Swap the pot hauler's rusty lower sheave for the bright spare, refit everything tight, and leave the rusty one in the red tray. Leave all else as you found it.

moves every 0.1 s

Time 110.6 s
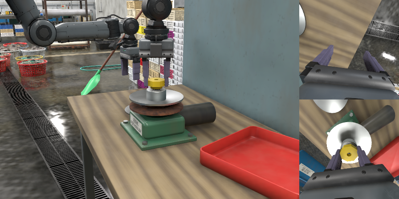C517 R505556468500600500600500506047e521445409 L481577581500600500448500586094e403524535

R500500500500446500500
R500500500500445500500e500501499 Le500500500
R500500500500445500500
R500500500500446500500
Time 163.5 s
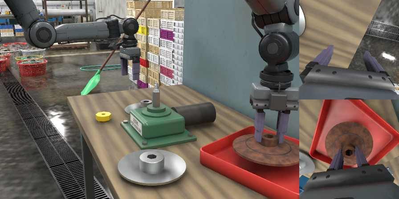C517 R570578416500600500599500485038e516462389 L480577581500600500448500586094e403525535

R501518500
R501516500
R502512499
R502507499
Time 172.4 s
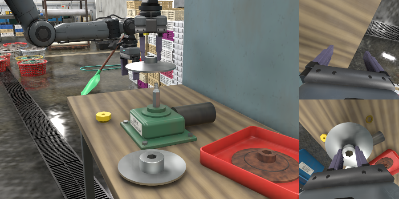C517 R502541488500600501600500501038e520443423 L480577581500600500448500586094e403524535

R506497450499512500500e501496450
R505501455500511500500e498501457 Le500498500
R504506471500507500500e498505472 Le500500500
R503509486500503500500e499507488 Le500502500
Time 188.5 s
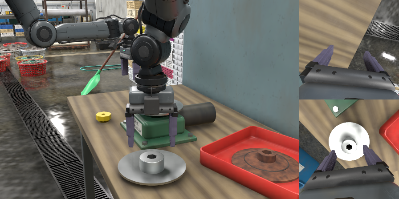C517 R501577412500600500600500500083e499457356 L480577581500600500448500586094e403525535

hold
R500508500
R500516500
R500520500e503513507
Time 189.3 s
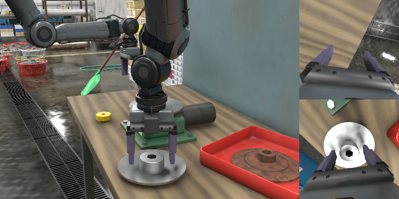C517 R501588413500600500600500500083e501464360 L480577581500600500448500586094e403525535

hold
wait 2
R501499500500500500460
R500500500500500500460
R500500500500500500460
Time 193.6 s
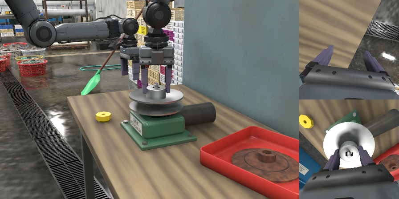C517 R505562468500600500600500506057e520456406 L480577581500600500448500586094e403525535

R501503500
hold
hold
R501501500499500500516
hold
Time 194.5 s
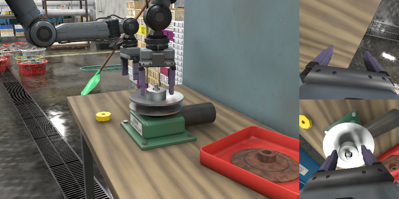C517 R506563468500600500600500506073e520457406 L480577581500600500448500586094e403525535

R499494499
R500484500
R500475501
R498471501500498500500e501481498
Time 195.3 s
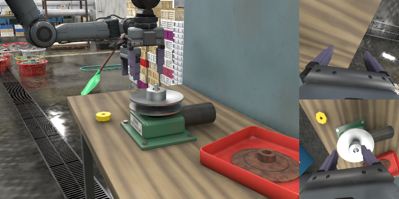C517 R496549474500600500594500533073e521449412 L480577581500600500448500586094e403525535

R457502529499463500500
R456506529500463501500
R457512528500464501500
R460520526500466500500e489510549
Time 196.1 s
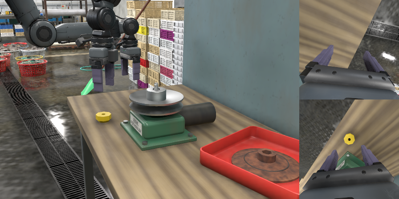C517 R463568493500600499529500596073e510462451 L480577581500600500448500586094e403525535

R495539503501496500500
R499529500500499500500
R500516500
R500506500
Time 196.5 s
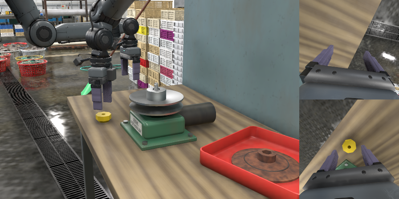C517 R462581494500600500525500597073e507470452 L480577581500600500448500586094e403525535

hold
hold
hold
hold
R501507500
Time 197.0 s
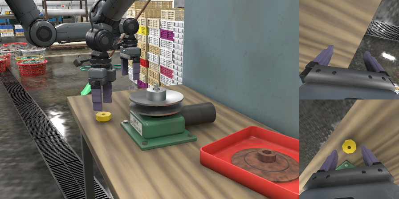C517 R462581494500600500525500597073e507471452 L480577581500600500448500586094e403525535

R501516500500501500500
R500520500
R499520500
R500517500
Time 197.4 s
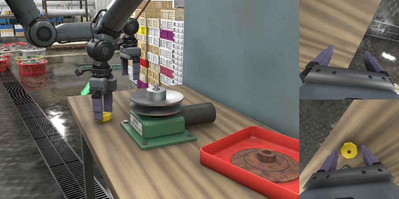C517 R462590494500600500526500597073e505476453 L480577581500600500448500586094e403525535

R500512500
R500506500
R500502500
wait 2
R500500500500500500460
R500500500500500500460
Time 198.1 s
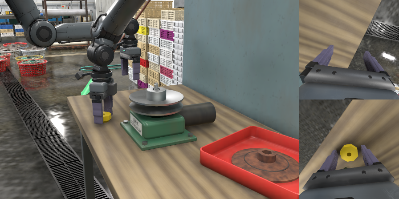C517 R462592494500600500526500597073e504478453 L480577581500600500448500586094e403525535

R500500500500500500460
hold
R500500500500500500460
R500500500500500500460
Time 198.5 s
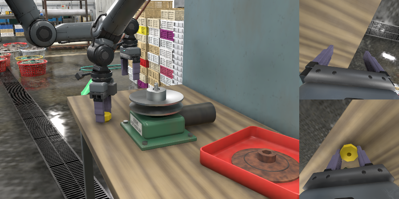C517 R462592494500600500526500597047e504478453 L480577581500600500448500586094e403525535

R500500500500500500490
R500500500500500500490
R500494500500500500490
R500484500
R500472500
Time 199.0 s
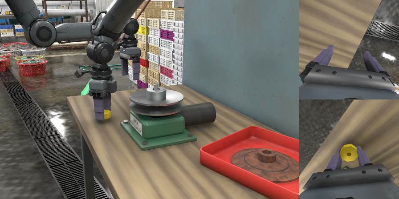C517 R462590494500600500526500597047e505476453 L480577581500600500448500586094e403525535

R501460500
R503453499
R505450497
R509451494500499500500
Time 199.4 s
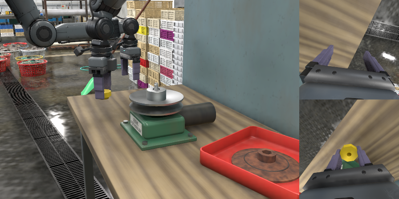C517 R463572494500600500526500597047e510463450 L480577581500600500448500586094e403525535

R515453490500498500500
R523459485499498500500
R530467480499497500500
R535475476500496501500
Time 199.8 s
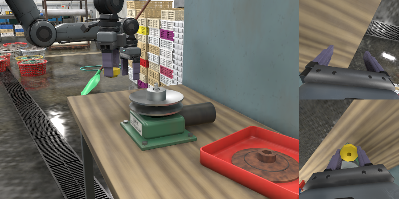C517 R473551488500600500523500597047e517449439 L480577581500600500448500586094e403525535

R539484474500496500500
R542492472500496500500
R542496472500496500500e503487456
R542500473500496500500e500492461
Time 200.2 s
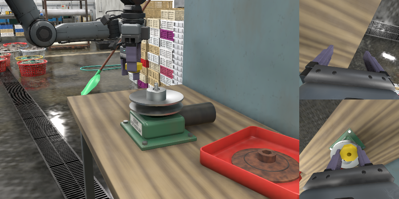C517 R491546477500600501516500599047e521442418 L480577581500600500448500586094e403525535

R540504474499496500500e499497466
R530509480499497500500
R517513489500498499500
R507512495
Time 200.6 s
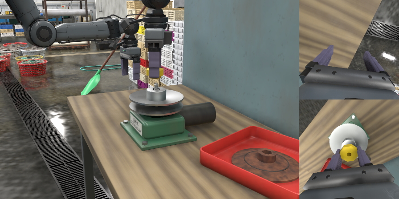C517 R505550468500600500512500599047e521443408 L481577581500600500448500586094e403525535

hold
hold
hold
R499505501
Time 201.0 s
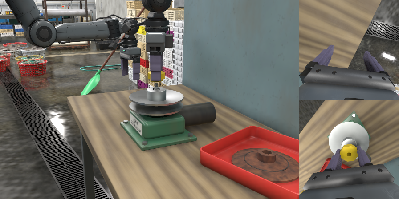C517 R506551468500600500512500599047e521443407 L481577581500600500448500586094e403525535

R499511501
R500512500
R500510500
hold
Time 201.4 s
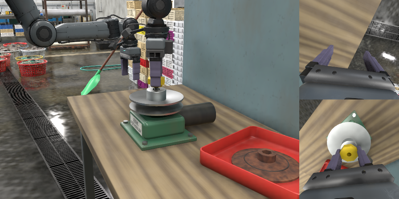C517 R505556468500600500512500599047e521446409 L480577581500600500448500586094e403525535

hold
hold
R500502501500515500500
R500502501500532500500
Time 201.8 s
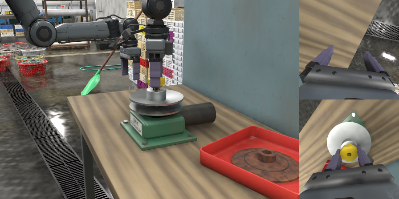C517 R505556468500600500520500598047e521447408 L481577581500600500448500586094e403525535

R500502501500543500500
R500502500501550500500
R500502500501553500500e499508495
R500502500500553500500
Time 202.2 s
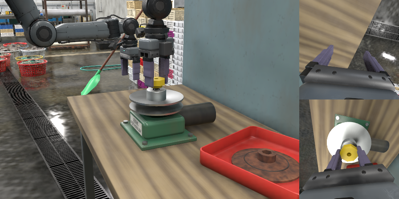C517 R505556468500600500579500561047e521450406 L480577581500600500448500586094e403525535

R500502500500553500500
R500502500500553500500
R500502500500553500500
R500502500500553500500e499507497
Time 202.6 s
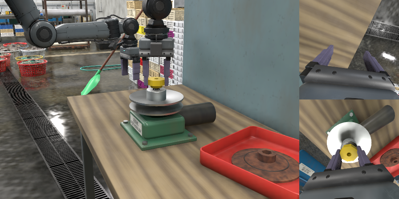C517 R505556468500600500599500486047e520454404 L480577581500600500448500586094e403525535

R500502500500553500500
R500502501500553500500
R500502501500553500500
R500502501500554500500
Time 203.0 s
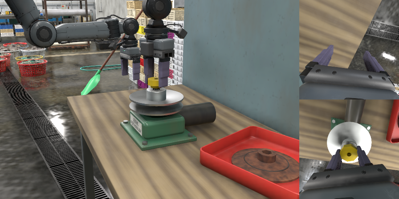C517 R505556468500600500559500419047e520458403 L481577581500600500448500586094e403525535

R500502500500554500500e499505498
R500502500500553500500
R500502501500553500500e500500502
R500502501500553500500e501496504
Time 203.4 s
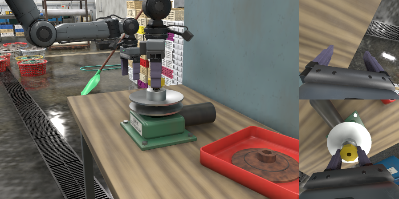C517 R505556468500600500483500401047e520459402 L481577581500600500448500586094e403525535

R500502501500553500500
R500502501500553500500
R500502501500553500500e500501502
R501502500500553500500e501495504
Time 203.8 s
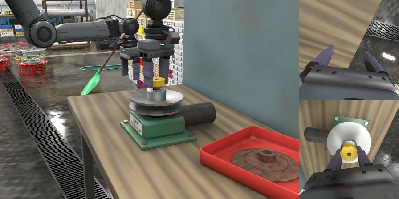C517 R505556468500600500418500443047e520459402 L480577581500600500448500586094e403525535

R501502500500553500500
R500502500500554500500e499505499
R500501500500554500500e500500502
R500501500500553500500e500500502
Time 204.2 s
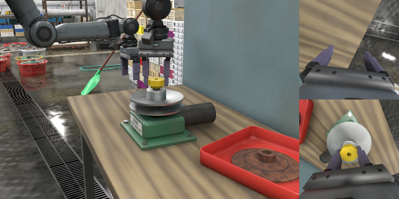C517 R505556468500600500402500520047e520459402 L481577581500600500448500586094e403525535

R501501500500553500500
R501501500500551500500e499505498
R501500500500542500500
R500500500500531500500
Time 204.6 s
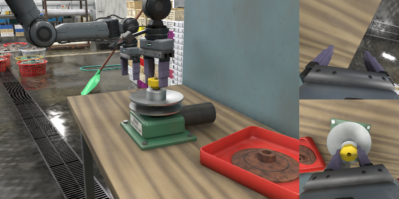C517 R505556468500600500440500580047e519461402 L480577581500600500448500586094e403525535

R500500500500517500500
R500500500500506500500
hold
hold
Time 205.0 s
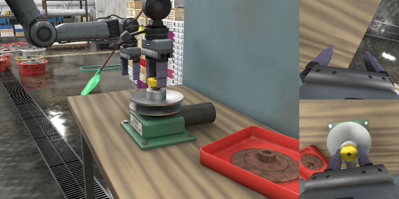C517 R505556468500600500454500589047e519462402 L480577581500600500448500586094e403525535

R500500500500500500514
hold
hold
hold
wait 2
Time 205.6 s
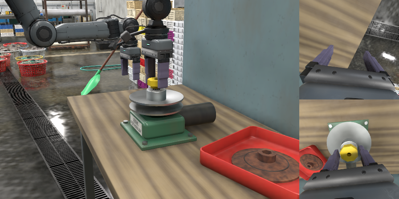C517 R505556468500600500454500589061e519462401 L480577581500600500448500586094e403525535

R500500500500497500500
R500500500500484500500
R500500500500469500500
R500500500500456500500e502491502
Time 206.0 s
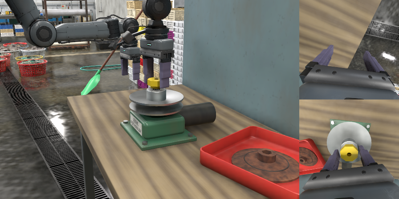C517 R505556468500600500433500575061e519461402 L480577581500600500448500586094e403525535

R500500500500449500500
R500500500500446500500
R500500500500446500500
R500500500500446500500e502490503
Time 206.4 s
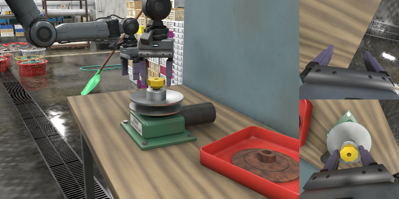C517 R505556468500600500400500504061e520458403 L480577581500600500448500586094e403525535

R500500500500445500500
R500499500500445500500
R500500500500446500500
R500500500500446500500e501491506
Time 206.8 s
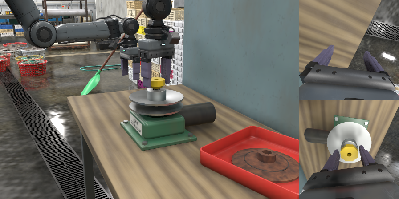C517 R505556468500600500430500429061e520454404 L480577581500600500448500586094e403525535

R500500500500445500500
R500500501500445500500
R500500500500446500500e501491504
R500500500500446500500
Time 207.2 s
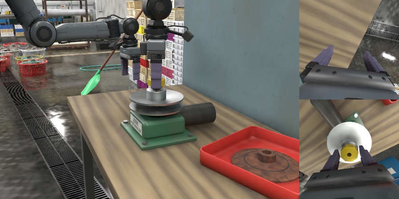C517 R505556468500600500506500400061e521450406 L480577581500600500448500586094e403525535

R500500500500446500500
R500500500500446500500e501490505
R500500500500446500500
R500500500500445500500
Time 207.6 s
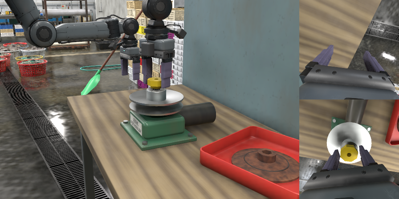C517 R506556468500600500577500436061e521446409 L480577581500600500448500586094e403525535

R500500500500445500500
R500500500500446500500e500500500
R500500500500446500500
R500500499500446500500e500503498
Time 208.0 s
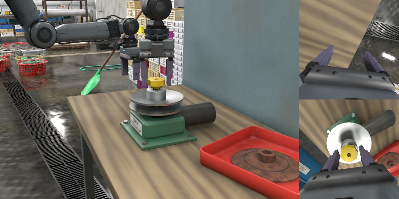C517 R505556468500600500599500515061e521445410 L480577581500600500448500586094e403526535

R500499500500446500500
R500501500500445501500
R500500500500447501500e500503498
R500500500500457500500
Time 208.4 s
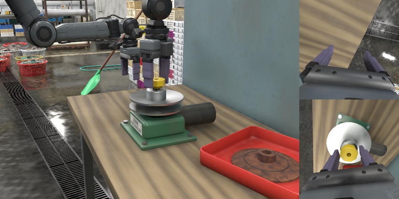C517 R505556468500600500557500582061e521445409 L481577581500600500448500586094e403525535

R500500500500468500500
R501499501501482500500
hold
hold
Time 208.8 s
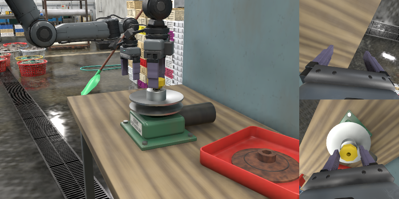C517 R506556468500600500529500596061e521445409 L481577581500600500448500586094e403525535

hold
R500500500500500500476
hold
hold
hold
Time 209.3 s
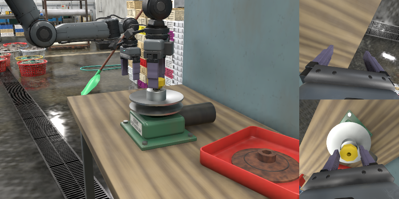C517 R506556468500600500529500596059e521445409 L480577581500600500448500586094e403525535

hold
hold
hold
hold
R500500501500503500500
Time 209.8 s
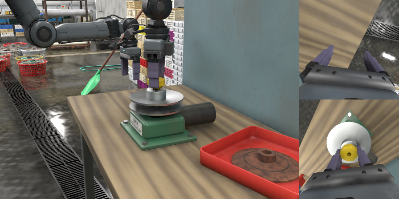C517 R505556468500600500530500595047e521445409 L480577581500600500448500586094e403525535

R500500501500516500500
R500500501500532500500
R500500501500544500500
R500500501500551500500
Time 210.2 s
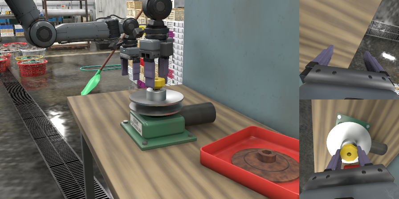C517 R505556468500600500574500568047e521447407 L480577581500600500448500586094e403525535

R500500501500554500500e500507496
R500500501500555500500
R500500501500555500500
R500500501500554500500
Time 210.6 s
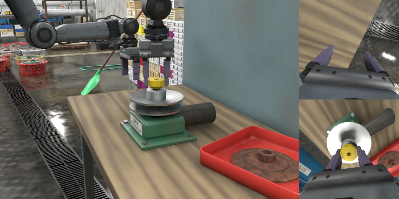C517 R505556468500600500600500491047e521451405 L480577581500600500448500586094e403526535

R500500501500554500500
R501500501500555500500e499506499
R501500501500555500500
R501500501500554500500
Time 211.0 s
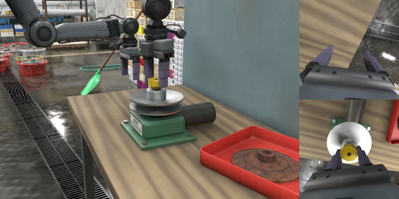C517 R505556468500600500561500421047e520455404 L480577581500600500448500586094e403525535

R501500501500555500500
R501500501500555500500e499507497
R501500501500554500500
R501500500500554500500
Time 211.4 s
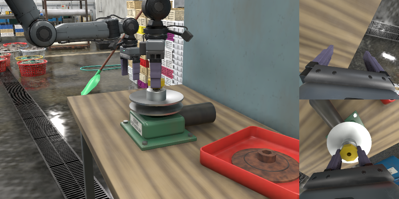C517 R505556468500600500483500402047e520458403 L480577581500600500448500586094e403525535

R501500500500555500500e499506497
R501500500500555500500e501496501
R501500500500554500500
R501500500500554500500e499503499
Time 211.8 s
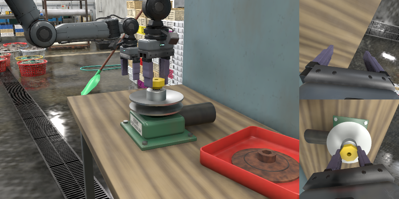C517 R505556468500600500415500447047e520459403 L480577581500600500448500586094e403525535

R501500500500555500500e500500498
R501500500500555500500e501495500
R501500500500555500500
R500500500500554500500e499504498
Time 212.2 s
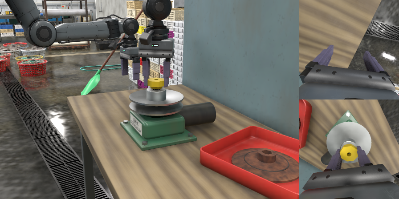C517 R505556468500600500404500527047e520460403 L480577581500600500448500586094e403525535

R500500500500554500500
R500500500500553500500
R500500500500544500500e499505498
R500500500500532500500
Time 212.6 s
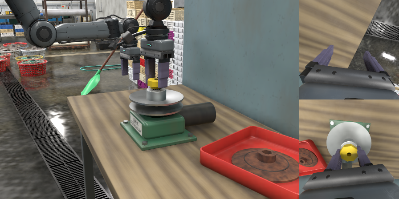C517 R505557468500600500445500583047e519462401 L480577581500600500448500586094e403525535

R500500500500517500500
hold
R500500500500501500500
hold
hold
R500500500500500500514
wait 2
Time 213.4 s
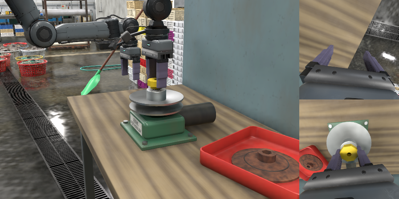C517 R505557468500600500453500589047e519463401 L480577581500600500448500586094e403525535

hold
hold
hold
R500500500500497500500
